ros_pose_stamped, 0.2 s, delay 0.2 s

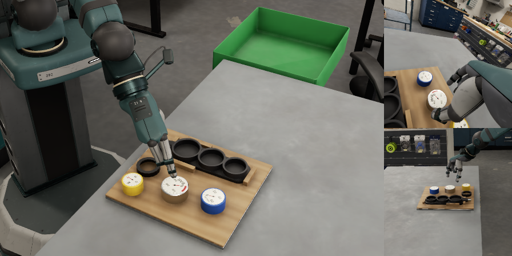R 682 0 96, 14 27 -95, 91 -42 1, 41, tips 15 9 124, 15 85 125, 6 44 74. Camera 1266 -374 726, -63 46 -63, 59 81 0
pose: {position: {x: 0.6819, y: 0.0001, z: 0.0955}, orientation: {x: -0.830, y: -0.535, z: -0.134, w: 0.079}}
gripper: {position: 0.0409}
thumb: {thumb_x: 0.0149, thumb_y: 0.0087, thumb_z: 0.1241}
index: {index_x: 0.0152, index_y: 0.0853, index_z: 0.1252}
middle: {middle_x: 0.0062, middle_y: 0.0437, middle_z: 0.0744}

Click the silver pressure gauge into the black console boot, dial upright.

pose: {position: {x: 0.6976, y: -0.0035, z: 0.0658}, orientation: {x: -0.849, y: -0.491, z: -0.169, w: 0.097}}
gripper: {position: 0.0439}
thumb: {thumb_x: 0.0148, thumb_y: 0.0064, thumb_z: 0.1240}
index: {index_x: 0.0152, index_y: 0.0865, index_z: 0.1249}
middle: {middle_x: 0.0062, middle_y: 0.0437, middle_z: 0.0746}
